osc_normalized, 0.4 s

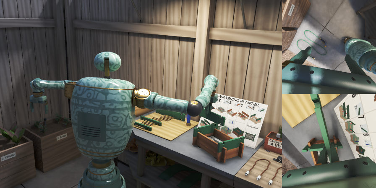R 320 -633 201, 0 1 -100, 76 -65 0, 11. L 174 574 101, 0 0 -100, 0 -100 0, 110. Base. Camera -1385 -631 813, 92 25 -29, 27 -96 3

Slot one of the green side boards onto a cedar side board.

[-0.330, -0.463, 0.021, 0.003, 0.004, -0.099, 1.00, 0.000, 0.000, 0.000, 0.000, 0.000, 0.000, -1.00, 0.000, 0.000, 0.000]
